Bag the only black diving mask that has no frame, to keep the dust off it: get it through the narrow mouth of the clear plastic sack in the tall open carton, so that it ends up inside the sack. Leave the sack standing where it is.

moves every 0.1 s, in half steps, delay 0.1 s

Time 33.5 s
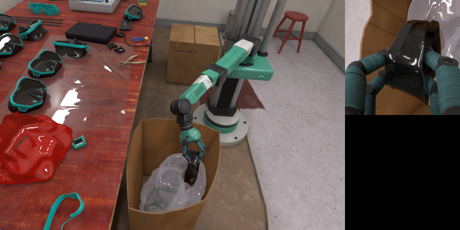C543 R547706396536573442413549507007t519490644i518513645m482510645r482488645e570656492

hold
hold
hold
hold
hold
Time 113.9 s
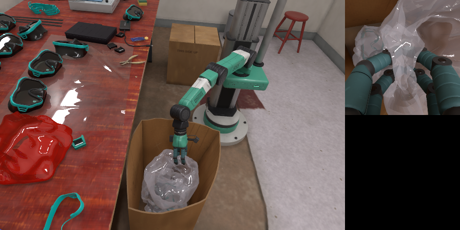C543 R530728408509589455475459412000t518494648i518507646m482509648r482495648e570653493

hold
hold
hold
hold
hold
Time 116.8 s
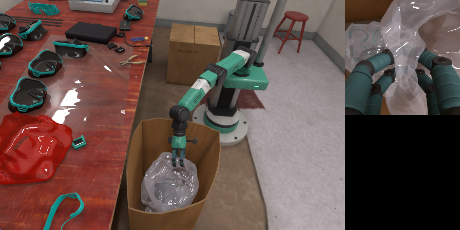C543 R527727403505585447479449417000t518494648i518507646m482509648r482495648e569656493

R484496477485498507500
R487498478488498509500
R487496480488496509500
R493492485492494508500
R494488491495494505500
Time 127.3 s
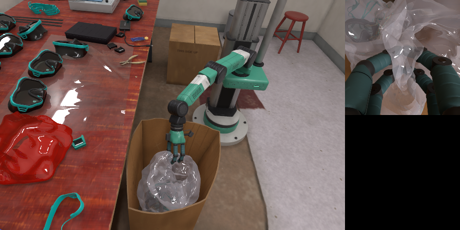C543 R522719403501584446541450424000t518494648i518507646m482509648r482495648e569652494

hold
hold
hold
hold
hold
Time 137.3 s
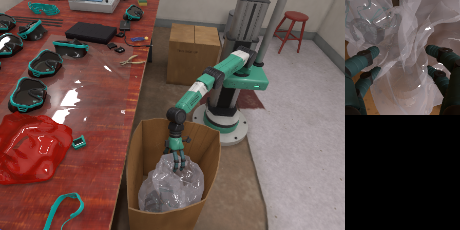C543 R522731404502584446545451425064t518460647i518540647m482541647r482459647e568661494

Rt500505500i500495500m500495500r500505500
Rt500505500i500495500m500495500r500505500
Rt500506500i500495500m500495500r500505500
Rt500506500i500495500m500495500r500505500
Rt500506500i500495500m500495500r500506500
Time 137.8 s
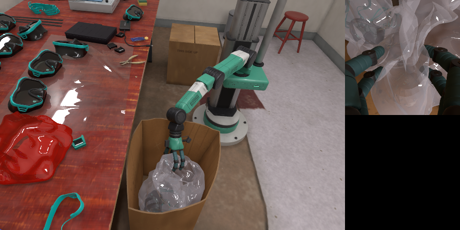C543 R522731404502584446545451425050t518468647i518534647m482535647r482465647e568661494

Rt500506500i500494500m500494500r500506500
Rt500506500i500494500m500494500r500506500
Rt500506500i500494500m500494500r500506500
Rt500506500i500494500m500494500r500507500
Rt500506499i500494499m500494499r500507499
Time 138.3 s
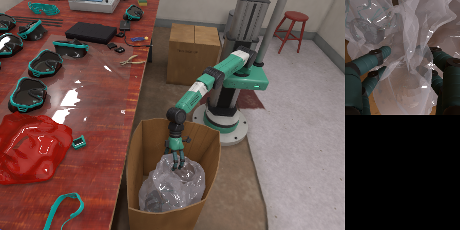C543 R522731404502584446545451425032t518478647i518526647m482528647r482471648e568661494

Rt500506500i500494500m500494500r500507499
Rt500505500i500494500m500494500r500507499
Rt500505500i500495500m500494500r500507499
Rt500505500i500494500m500494500r500506500
Rt500505500i500494500m500494500r500506500
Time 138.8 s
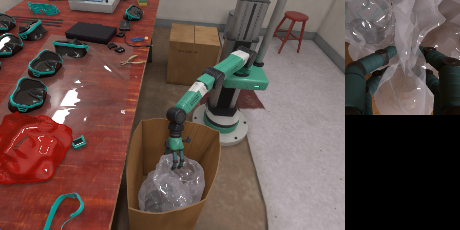C543 R522731404502584446545451425017t518486647i518519647m482520647r482479647e568661494

Rt500505500i500493500m500494500r500506500
Rt500505500i500492499m500493499r500507499
Rt500505500i500492499m500493499r500508499
Rt500505500i500492499m500493500r500508499
Rt500505500i500493499m500494500r500508499
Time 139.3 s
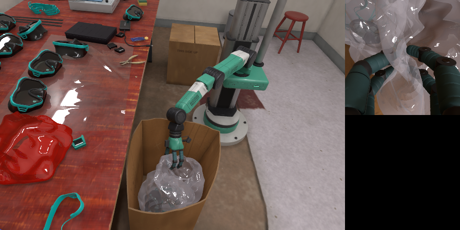C543 R522731404502584446545451425003t518494647i518512648m482512647r482483648e568661494

Rt500506500i500492499m500493500r500508499
Rt500505499i500493498m500492499r500509498
Rt500503499i500495498m500491499r500505498
Rt500504498i500493497m500495498r500506498
Rt500511494i500482492m500485492r500517493
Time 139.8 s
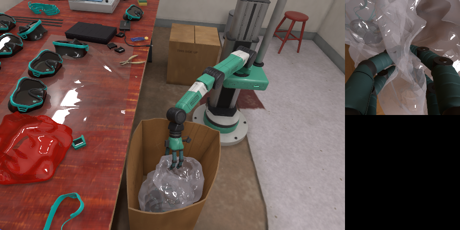C543 R522731404502584446545451425001t518496648i518512649m482509649r482484649e568661494

Rt500519490i500471485m500474485r500529486
Rt500526484i500462476m500466477r500538477
Rm500469479r500534479
Ri500462477
Rr500533480
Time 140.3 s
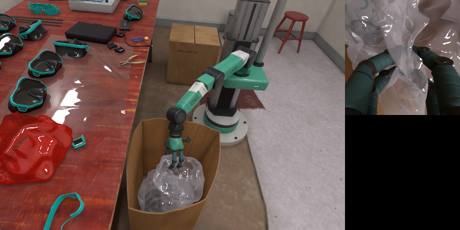C543 R522731404502584446545451425000t519497648i518512648m482504646r482489647e568661494

hold
hold
R501498504
R500496510502498502500
R501494514502496502500
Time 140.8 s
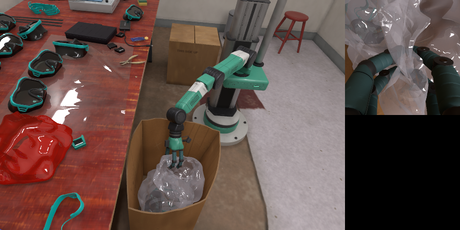C543 R522731404502584446545451425000t519497648i518512648m482504646r482489647e568659494

R501496514503496503500
R501496514502496502500
R502496516503496503500
R500494516
R501494514503498503500
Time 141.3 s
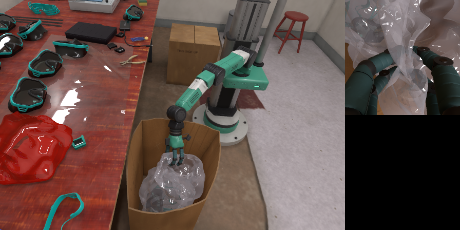C543 R522731408502586448548454426000t519497648i518512648m482504646r482489647e568653495

R501496514504496501500m500470480
R501496512
R500496508
R501498504500500502500
hold
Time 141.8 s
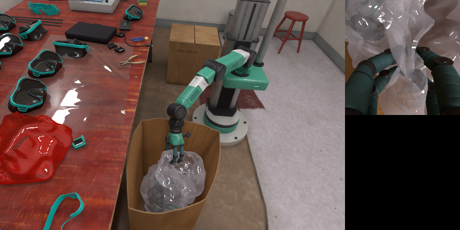C543 R522730410502587450550456426000t519497648i518512648m482504646r482489647e567650496

hold
hold
hold
hold
hold
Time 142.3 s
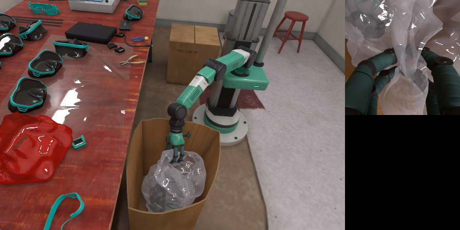C543 R522730410502587450550456426000t519497648i518512648m482504646r482489647e568650496

hold
hold
hold
hold
hold
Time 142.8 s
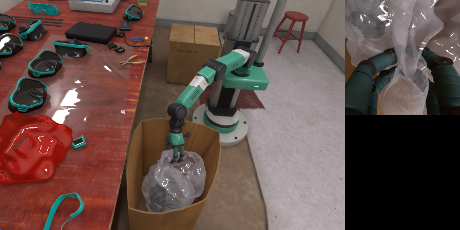C543 R522730410502587450550456426000t519497648i518512648m482504646r482489647e568650496

hold
R499498496498498500500
R497498495498496502500
R496498493498496502500
R496498493498494502500
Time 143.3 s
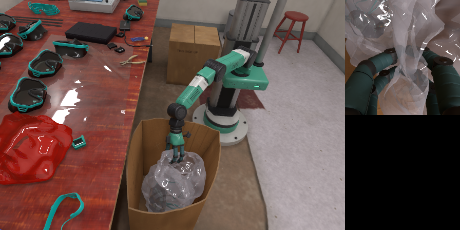C543 R522730410502586450552456427000t519497648i518512648m482504646r482489647e567651496

R498498492497494503500
R498498492497494505500
R498496492
R498498492498496502500
R496498493497496503500
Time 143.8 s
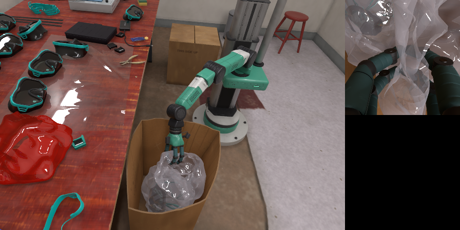C543 R522729408502586449556456429000t519497648i518512648m482504646r482489647e567654495

R496500493497494503500
R497502495
R497508497498496502500
R500510498
R500514500
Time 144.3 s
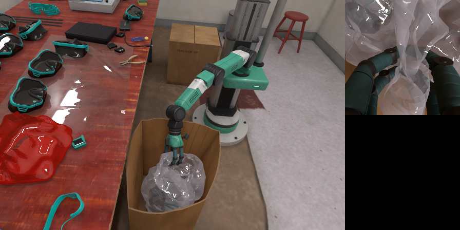C543 R521730406502585447559456432000t519497648i518512648m482504646r482489647e567657495

R500518500
R500518500
R500518500
R502516500
R500512500
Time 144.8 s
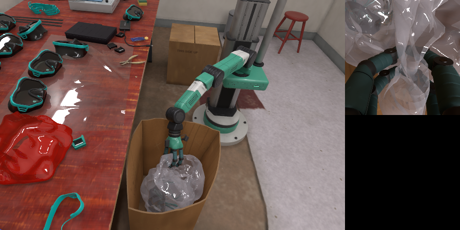C543 R521734406502585447559456432000t519497648i518512648m482504646r482489647e567659495

R500506500
hold
hold
hold
hold
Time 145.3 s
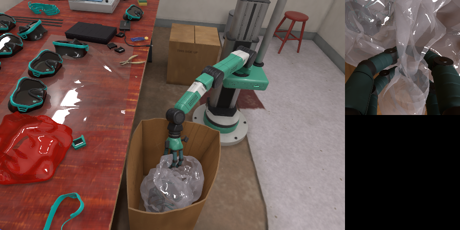C543 R521735406502585447559456432000t519497648i518512648m482504646r482489647e567660495

hold
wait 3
R500502500t500523486i500464479m500472482r500531482
Rt500506494i500482490m500490493r500514492
Rt500477500i500513498m500521501r500485500
Rt500466500i500531499m500538501r500468500
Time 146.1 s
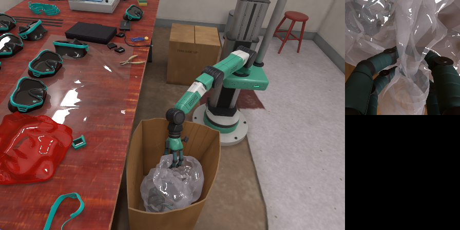C543 R521735406502585447559456432001t519493646i518509646m482506645r482489645e567660495

Rt500461500i500538500m500542501r500463501
Rt500478499i500526500m500525500r500469499
Ri500510499
Rt500499500i500501500m500501500r500498500
Rr500504501
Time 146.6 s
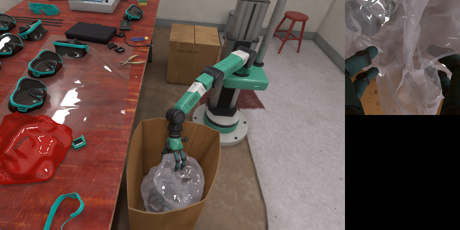C543 R521735406502585447559456432072t519456647i518544646m482544646r482451646e567660495

Rr500506501
hold
hold
hold
hold
hold
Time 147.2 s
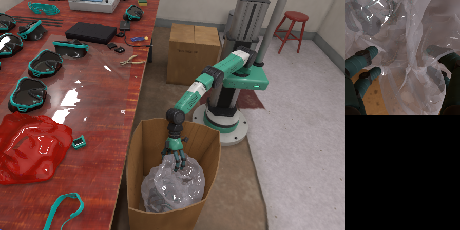C543 R521735406502585447559456432071t519456647i518543647m482544646r482456647e567660495

hold
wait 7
R500482508
R499464515
R498448519
R501450520502500500500
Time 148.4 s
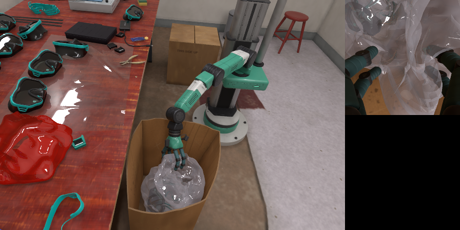C543 R521731408502585447559456432071t519456647i518543647m482544646r482456647e567652496

R501448520502502500500
R501446520
R502444518503506495500
R504440518506512492500
R507438513509522488500
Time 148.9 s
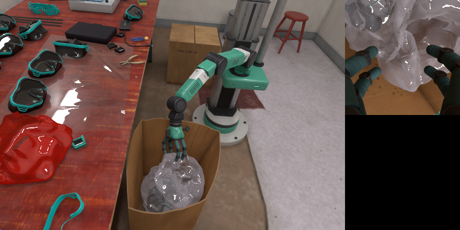C543 R521718413502585448556456430071t519456647i518543647m482544646r482456647e568639499

R510434510511528485500
R512436506512534481500
R512434506514536480500
R512436506514536480500
R512436506514534480500
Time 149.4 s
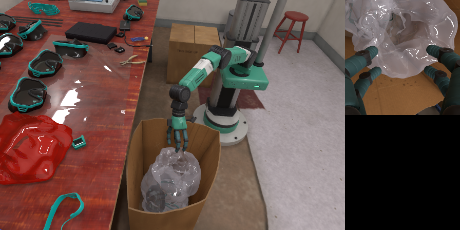C543 R524703415502590456530458415071t519456647i518543647m482543646r482456647e571632499

R512436506514534480500
R511440504514532480500
R511452504511526485500
R507468505508520490500
R505482503
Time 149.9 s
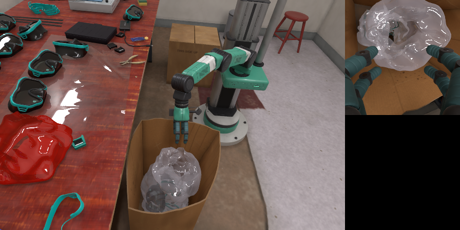C543 R526689417505593465502465406071t519456647i518543647m482543646r482456647e571637497

R502494500502504498500
hold
R500500500
hold
hold
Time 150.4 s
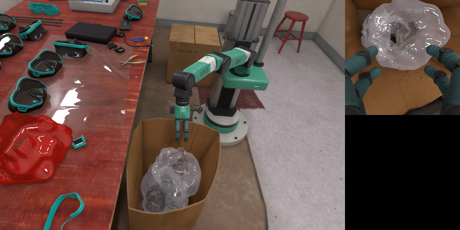C543 R527687417505594466498466406071t519456647i518543647m482543646r482456647e571639497

R503522503500500498500t500495500i500505500m500505500r500495500
R506546507500502498500t500484500i500517500m500517500r500484500
R507568513499504496500i500516500m500516500
R509580514
R510588516499504496500
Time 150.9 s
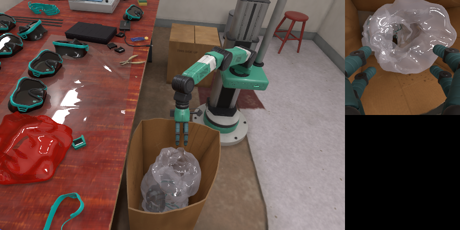C543 R528696418506594465496465406100t519442647i518558647m482558647r482442647e572632499

R509586512
R506570509500504498500
R505556503
R504546499
R503544497
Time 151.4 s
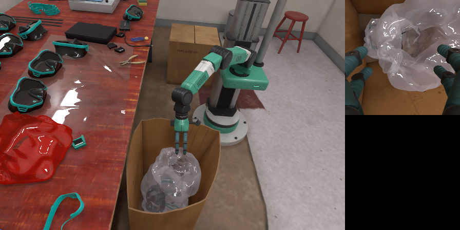C543 R530714421507593465493465407103t519441647i518560647m482560647r482441647e571634498

R501542496
R501540494
R501542494
R503540493
R501540496
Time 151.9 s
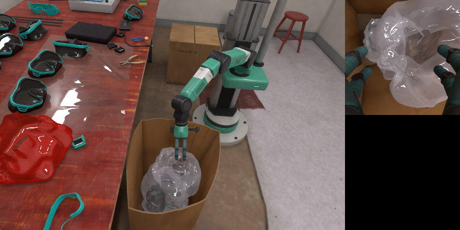C543 R530724419507593465493465406103t519441647i518560647m482560647r482441647e571640496

R501536496
R502524498
R502510498
hold
hold
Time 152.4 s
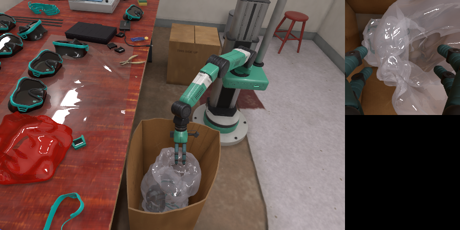C543 R530730419507593465493465406103t519441647i518560647m482560647r482441647e570644495

hold
R497510503502500500500
R493520506504500499500
R492526508506500499500
R494524508506500499500
R495514505
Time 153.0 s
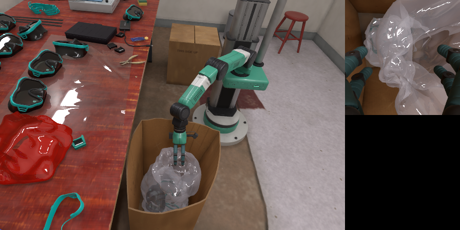C543 R529734420508594468493468405103t519441647i518560647m482560647r482441647e569648495

hold
hold
Rt500508500i500495500m500495500r500505500
hold
Rt500506500m500495500
Rt500501500i500495500m500495500r500505500
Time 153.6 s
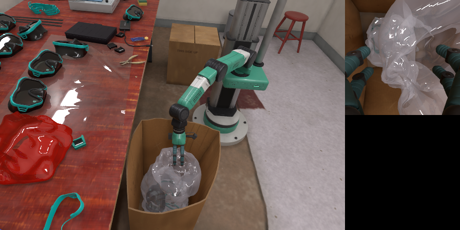C543 R529735420508594468493469405093t519447647i518556647m482556647r482445647e569649495

Ri500495500m500495500r500505500
Ri500495500m500495500r500505500
Rt500502500i500495500m500495500r500505500
Rt500503500i500495500m500495500r500505500
Rt500504500i500495500m500495500r500505500
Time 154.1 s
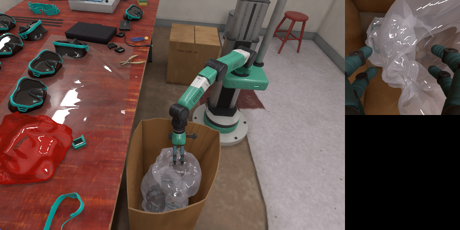C543 R529735420508594468493469405085t519449647i518549647m482549646r482451647e569649495

Rt500503500i500495500m500495500r500505500
Rt500503500i500495500m500495500r500505500
Rt500503500i500495500m500495500r500505500
Rt500504500i500495500m500495500r500505500
Rt500504500i500495500m500495500r500505500
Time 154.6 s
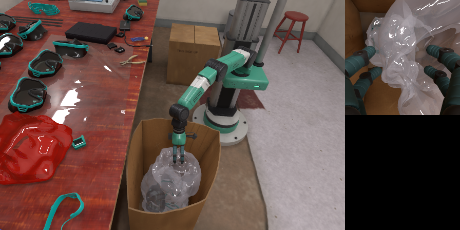C543 R529735420508594468493469405072t519454647i518542647m482542646r482458647e569649495

Rt500504500i500495500m500495500r500505500
Rt500505500i500495500m500495500r500505500
Rt500505500i500495500m500495500r500505500
Rt500505500i500495500m500495500r500505500
Rt500505500i500495500m500495500r500505500
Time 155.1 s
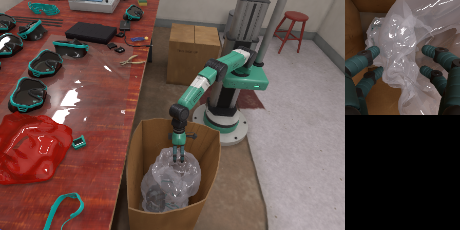C543 R529735420508594468493469405058t519461647i518535647m482535646r482465647e569649495

Rt500505500i500495500m500495500r500505500
Rt500505500i500495500m500495500r500505500
Rt500505500i500495500m500495500r500505500
Rt500505500i500495500m500495500r500505500
Rt500505500i500495500m500495500r500505500
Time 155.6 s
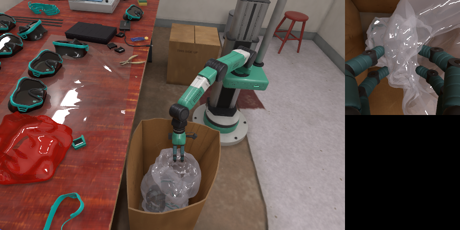C543 R529735420508594468493469405044t519468647i518528647m482528647r482473647e569649495

Rt500505500i500495500m500495500r500505500
Rt500505500i500495500m500495500r500505500
Rt500505500i500495500m500495500r500505500
Rt500505500i500495500m500495500r500505500
Rt500506500i500495500m500495500r500505500
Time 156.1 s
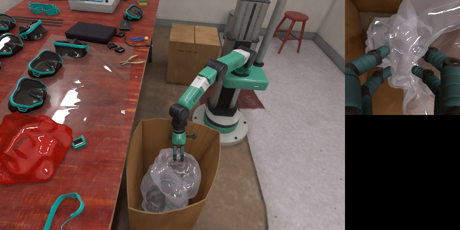C543 R529735420508594468493469405029t519475647i518521647m482521647r482480647e569649495

Rt500506500i500495500m500495500r500505500
Rt500506500i500495500m500494500r500505500
Rt500507500i500495500m500494500r500505500
Rt500507499i500495500m500493499r500506500
Rt500507499i500495500m500493499r500506499
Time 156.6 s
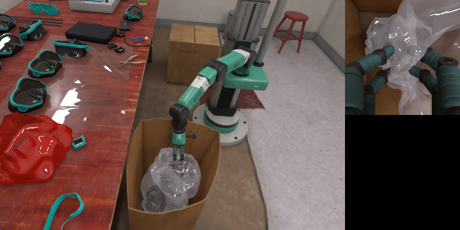C543 R529735420508594468493469405014t519484647i518514647m482516647r482486647e569649495

Rt500506499i500495500m500493499r500507499
Rt500505500i500495500m500493499r500507499
Rt500505500i500494500m500493499r500507499
Rt500505500i500494500m500495499r500508499
Rt500506500i500494500m500497499r500509499
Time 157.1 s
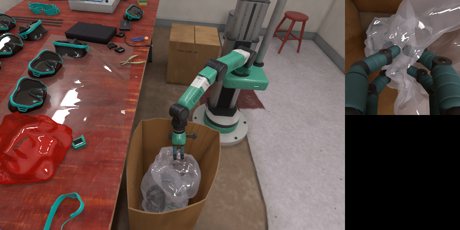C543 R529735420508594468493469405001t519490647i518507647m482513648r482489648e569649495

Rt500507499i500493499r500510498
Rt500508496i500489495m500488495r500512494
Rt500517491i500476487m500474488r500524487
Rt500524486i500466478m500463480r500534478
Rt500527485i500464476m500464479r500534477
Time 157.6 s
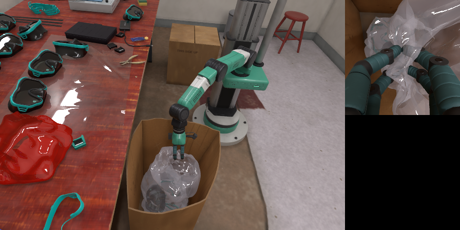C543 R529735420508594468493469405000t519492648i518506648m482510647r482495647e569649495

hold
Rr500533478
Rt500524486
hold
hold
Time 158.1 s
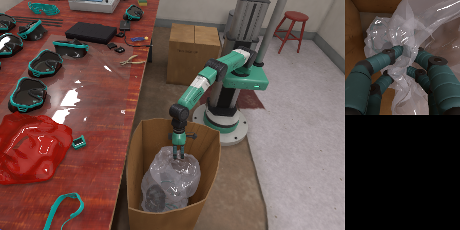C543 R529735420508594468493469405000t519494647i518504647m482510647r482495647e569649495

R499498494498498502500
R495496489497496503500
R494494483495494503500
R491494479493492506500
R491492477491492506500
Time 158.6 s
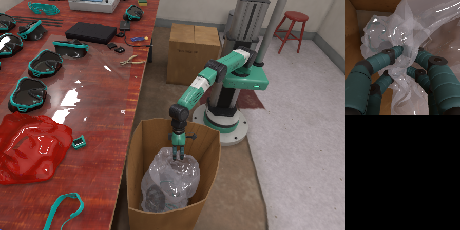C543 R528734417507594466497466406000t518494647i518504647m482510647r482495647e569651494

R490492476491492506500
R489492478491492506500
R488492476489490507500
R488492476489490507500
R491492477491490506500
